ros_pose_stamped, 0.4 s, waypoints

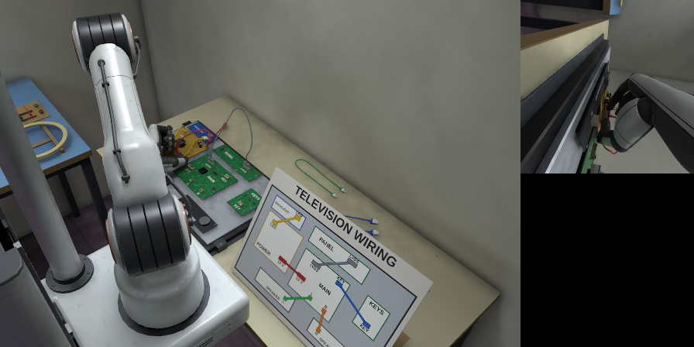R 398 533 48, 87 9 -49, -4 99 11, 11, tips 24 44 154, 25 91 156, 9 62 102, -14 58 91, -30 56 83. Base. Camera -111 -494 967, 47 58 -67, 78 -63 0
pose: {position: {x: 0.3984, y: 0.5330, z: 0.0479}, orientation: {x: 0.009, y: 0.862, z: 0.060, w: 0.503}}
gripper: {position: 0.0112}
thumb: {thumb_x: 0.0244, thumb_y: 0.0440, thumb_z: 0.1545}
index: {index_x: 0.0247, index_y: 0.0911, index_z: 0.1563}
middle: {middle_x: 0.0093, middle_y: 0.0618, middle_z: 0.1025}
ring: {ring_x: -0.0140, ring_y: 0.0576, ring_z: 0.0912}
little: {little_x: -0.0305, little_y: 0.0558, little_z: 0.0826}
base: {forward: 0.0000, left: 0.0000, turn_left: 0.000}

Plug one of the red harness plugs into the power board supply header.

pose: {position: {x: 0.3988, y: 0.5333, z: 0.0475}, orientation: {x: 0.009, y: 0.862, z: 0.059, w: 0.503}}
gripper: {position: 0.0103}
thumb: {thumb_x: 0.0247, thumb_y: 0.0450, thumb_z: 0.1544}
index: {index_x: 0.0251, index_y: 0.0916, index_z: 0.1560}
middle: {middle_x: 0.0093, middle_y: 0.0619, middle_z: 0.1029}
ring: {ring_x: -0.0143, ring_y: 0.0580, ring_z: 0.0907}
little: {little_x: -0.0301, little_y: 0.0559, little_z: 0.0829}
